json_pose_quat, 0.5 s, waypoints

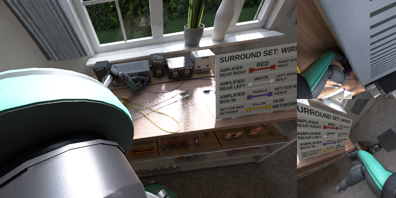R 533 -41 258, 0 0 -100, 100 0 0, 96, tips 15 -12 123, 21 106 124, 4 106 125, -13 107 122, -28 104 102. L 460 621 55, 95 -28 -9, 7 -6 100, 7, tips 13 -37 123, 24 -60 125, 8 -60 125, -10 -43 56, -22 -42 51. Base. Head 52 40. Camera 115 65 517, 38 60 -70, 77 -62 -12
{"right": {"position": [0.533, -0.041, 0.258], "rotation": [0.001, -0.707, -0.707, -0.001], "gripper": 0.096, "thumb": [0.015, -0.012, 0.123], "index": [0.021, 0.106, 0.124], "middle": [0.004, 0.106, 0.125], "ring": [-0.013, 0.107, 0.122], "little": [-0.028, 0.104, 0.102]}, "left": {"position": [0.460, 0.621, 0.055], "rotation": [0.534, 0.599, 0.429, 0.415], "gripper": 0.007, "thumb": [0.013, -0.037, 0.123], "index": [0.024, -0.060, 0.125], "middle": [0.008, -0.060, 0.125], "ring": [-0.010, -0.043, 0.056], "little": [-0.022, -0.042, 0.051]}, "base": [0.000, 0.000, 0.000], "head": [0.900, 0.693]}

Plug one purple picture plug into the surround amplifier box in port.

{"right": {"position": [0.535, -0.040, 0.257], "rotation": [0.000, -0.707, -0.707, 0.000]}, "left": {"position": [0.458, 0.618, 0.056], "rotation": [0.531, 0.597, 0.426, 0.424], "gripper": 0.000, "thumb": [0.020, -0.068, 0.107], "index": [0.021, -0.043, 0.118], "middle": [0.005, -0.044, 0.116], "ring": [-0.010, -0.043, 0.055]}}
